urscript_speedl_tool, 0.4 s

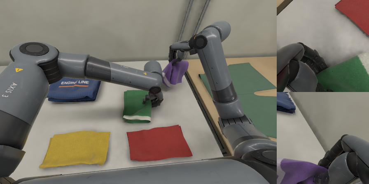R 185 345 481, -7 99 9, -61 -11 79, 1, tips 19 31 123, 24 50 125, 6 48 125, -13 48 121. L 61 505 312, -47 88 -3, -88 -47 -7, 44, tips 17 -16 123, 26 -77 124, 6 -77 125, -15 -77 121. Base. Head -5 52. Camera 1363, 0 79 61, 100 0 0

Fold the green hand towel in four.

speedl(in_tool([-0.007, -0.003, -0.011, 0.00, 0.00, -0.03]), a=5) # right
rq_move(255) # right
set_thumb([0.000, 0.000, 0.000]) # right
set_index([0.000, 0.000, 0.000]) # right
set_middle([0.000, 0.000, 0.000]) # right
set_ring([0.000, 0.000, 0.000]) # right
speedl(in_tool([-0.002, -0.040, -0.032, 0.01, 0.00, 0.00]), a=5) # left
rq_move(137) # left
set_thumb([0.000, 0.000, 0.000]) # left
set_index([0.000, 0.000, 0.000]) # left
set_middle([0.000, 0.000, 0.000]) # left
set_ring([0.000, 0.000, 0.000]) # left
set_base([0.000, 0.000, 0.000])
set_head([0.00, 0.00])
